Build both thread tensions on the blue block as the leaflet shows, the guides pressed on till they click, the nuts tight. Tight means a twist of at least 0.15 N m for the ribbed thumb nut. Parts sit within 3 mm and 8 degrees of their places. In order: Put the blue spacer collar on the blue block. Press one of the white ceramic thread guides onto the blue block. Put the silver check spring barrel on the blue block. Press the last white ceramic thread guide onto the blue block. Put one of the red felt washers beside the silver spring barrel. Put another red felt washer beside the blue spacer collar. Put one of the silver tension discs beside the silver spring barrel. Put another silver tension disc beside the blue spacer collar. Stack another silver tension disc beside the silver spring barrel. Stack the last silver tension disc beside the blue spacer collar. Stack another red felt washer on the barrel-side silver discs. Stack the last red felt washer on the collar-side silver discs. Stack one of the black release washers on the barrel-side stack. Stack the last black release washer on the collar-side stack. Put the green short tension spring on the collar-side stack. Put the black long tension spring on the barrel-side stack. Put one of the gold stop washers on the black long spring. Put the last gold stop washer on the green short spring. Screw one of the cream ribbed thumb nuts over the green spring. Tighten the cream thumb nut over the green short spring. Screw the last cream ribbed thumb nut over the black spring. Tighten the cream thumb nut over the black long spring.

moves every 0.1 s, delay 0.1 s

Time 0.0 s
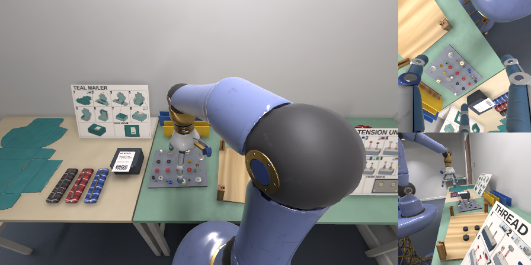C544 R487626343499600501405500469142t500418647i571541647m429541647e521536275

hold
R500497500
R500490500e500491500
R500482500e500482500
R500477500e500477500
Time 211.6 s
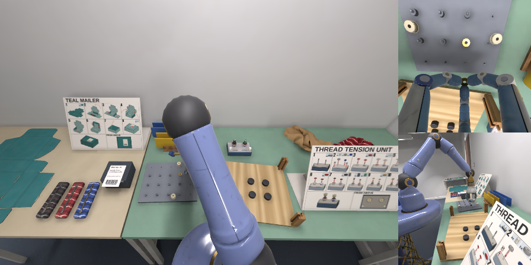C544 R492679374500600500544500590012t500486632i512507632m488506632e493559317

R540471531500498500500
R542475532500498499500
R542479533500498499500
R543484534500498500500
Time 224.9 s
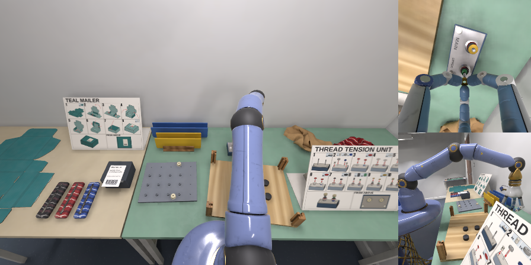C544 R562675417500600500528500596012t500486632i512507633m488507633e533588345

R502506500
R502504500
R501503500i496498498
R501502500
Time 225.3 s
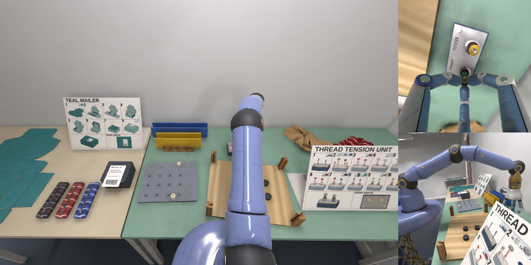C544 R563678417500600500528500596012t500486632i512507633m488507633e534589346

hold
hold
R500500500
hold
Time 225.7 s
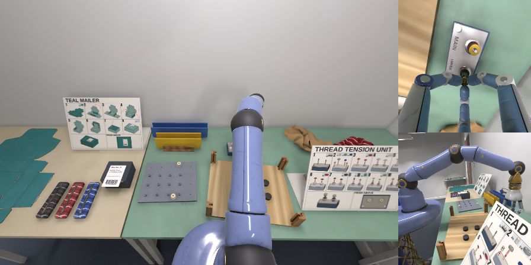C544 R563678417500600500528500596012t500486632i512507633m488507633e534590346

R500501500
R500503500
R500505500
R499505500
R499505500i497499498m503498498
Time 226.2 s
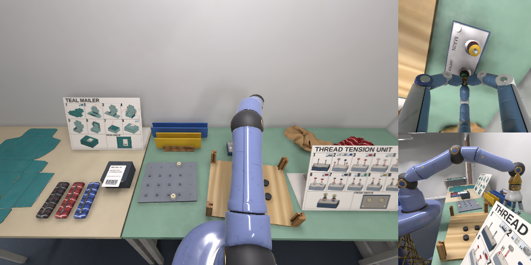C544 R563680417500600500528500596012t500486632i512507633m488507633e534590346

Rt500501499i499500499m501499499
Rt500499500i501500500m499500500
Rt500498500i501501500m499501500
Rt500497500i502501500m498501500
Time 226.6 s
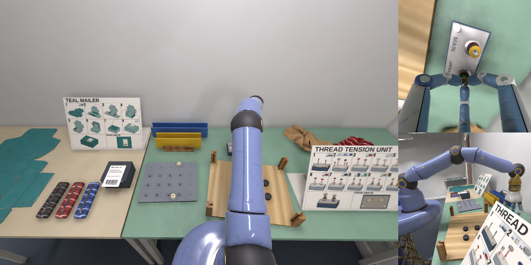C544 R563681418500600500528500596012t500486632i512507633m488507633e534591346

Rt500495500i504503500m495503500
hold
hold
hold
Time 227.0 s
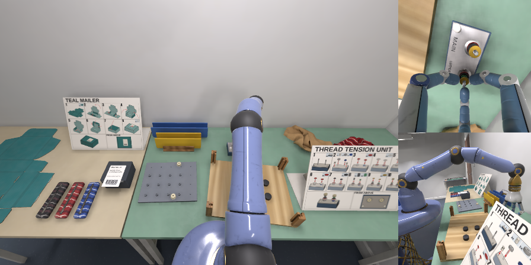C544 R563681418500600500528500596022t500481632i516509633m484510633e534591347

hold
hold
R498489500t500495500i505503500m496502500
R492478500
R477475499t500496500m496502500
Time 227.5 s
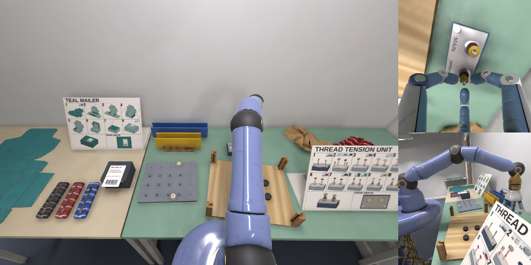C544 R562679417500600500528500596025t500479632i518510633m482510633e534590346

R461478499
R451484498
R449489496
R448494493e467487491
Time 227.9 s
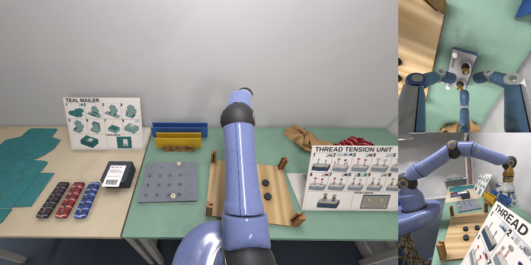C544 R548670417500600500527500596034t500475632i522513633m478512633e525582343

R448497491
R448499489
R449502488
R450504486
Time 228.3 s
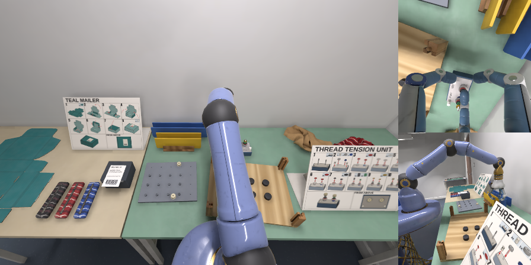C544 R526669414500600500528500596034t500475632i522513633m478512633e512576339

R450507484
R451509483
R452511481
R453512480500500500500
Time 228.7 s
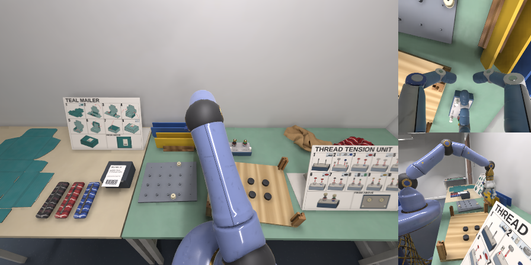C544 R503672406500600500528500596034t500475632i522513633m478512633e501573334

R454514479
R455517478
R457519477
R462519477
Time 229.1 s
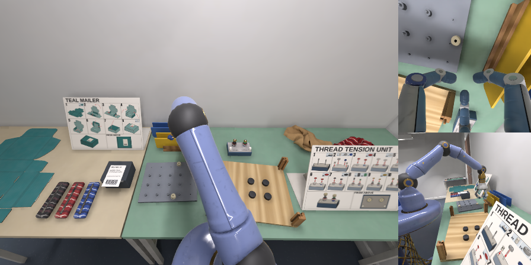C544 R486678399500600500528500596034t500475632i522513633m478512633e491573330

R469519479500500500500
R478517485
R487514491
R494508496
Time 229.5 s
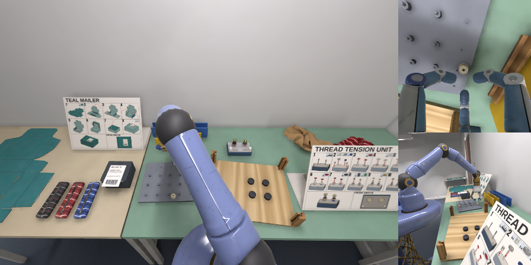C544 R472687390500600500528500596034t500475632i522513633m478512633e484575326

R498503498
hold
hold
hold
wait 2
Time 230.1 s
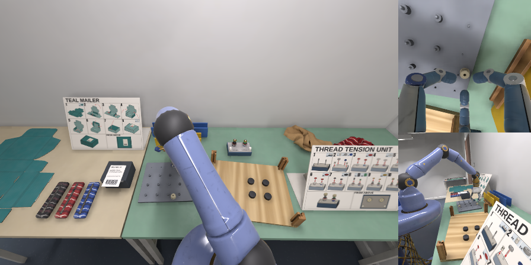C544 R470688389500600500528500596034t500475632i522513633m478512633e483575326

hold
R500510500
R500519500
R500520501
R500514500
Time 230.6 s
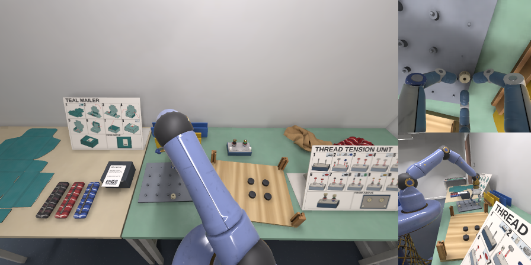C544 R471693389500600500528500596034t500475632i522513633m478512633e482578328

R501510500
R500507500
hold
hold
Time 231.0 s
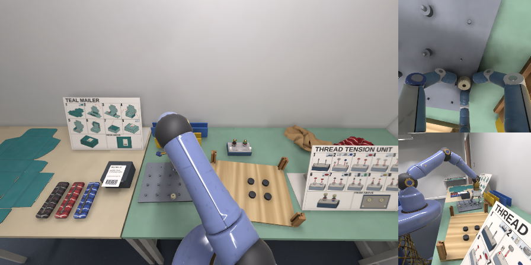C544 R470697389500600500528500596034t500475632i521513633m478512633e482581329

Rt500504500i498498500m503499500
Rt500506500i496497500m505498500
Rm504497500
Rt500503500i496498500m504497500
Rt500503500i496498500m504497500
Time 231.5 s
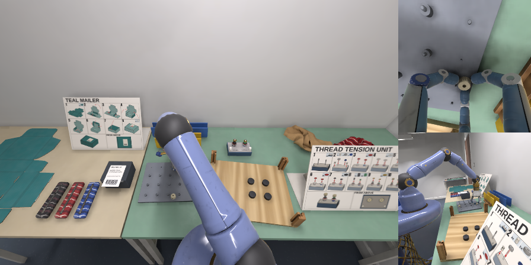C544 R470697389500600500528500596027t500480632i519511633m481511633e482581329

Rt500503500i496498500m505498500
Rt500498500i498499500m500500499
Rt500501498i497498497m503498497
Rt500504497i494496495m507496495
